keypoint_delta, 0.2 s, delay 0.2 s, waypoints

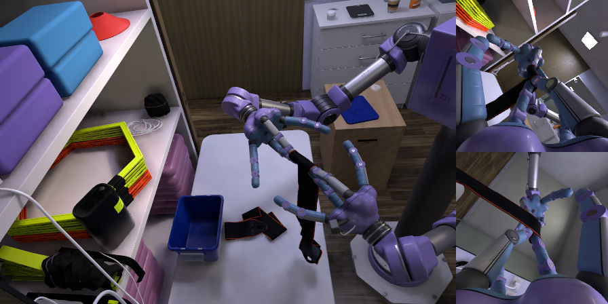R 87 604 583, 53 13 -83, -14 -96 -24, 0, tips 0 -11 182, 115 0 177, 0 8 183, -128 0 172. L 131 607 516, -54 -17 83, -11 -96 -27, 0, tips 0 10 182, 115 0 177, -1 -8 183, -116 0 177. Camera 1140, -10 69 71, 99 15 0

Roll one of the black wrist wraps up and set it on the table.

R501501500t500515492i501500500m500481490r499500499 L499500500501499499501499499t500486492i501500500m501520489r500500500
